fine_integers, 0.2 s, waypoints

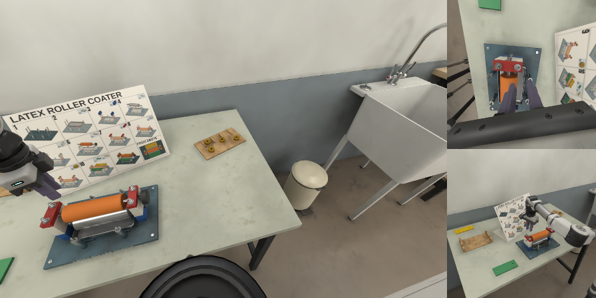R 614 346 164, 1 -1 -100, 95 30 0, 22. Base. Head -15 45. Camera 248 -21 579, 68 -19 -71, -26 -96 0
61384,34577,16418,18522,25222,-72,2211,0,0,0,-2682,7882

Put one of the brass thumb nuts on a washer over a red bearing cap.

63494,29431,15618,16251,26738,-55,3811,23,23,1,-2682,7882
